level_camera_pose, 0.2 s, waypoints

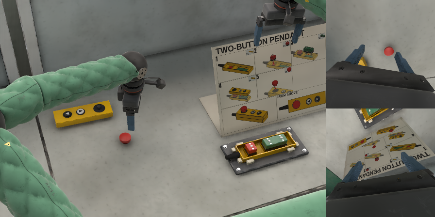R 371 908 1164, 0 100 0, -99 0 -16, 110. L -55 1139 1052, 1 100 0, -10 0 -99, 86. Camera 1222, 3 72 69, 100 -3 0
R593727541500600500401500484110 L486785513501600500490500401086

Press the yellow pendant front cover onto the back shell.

L474785518500600500503500400083
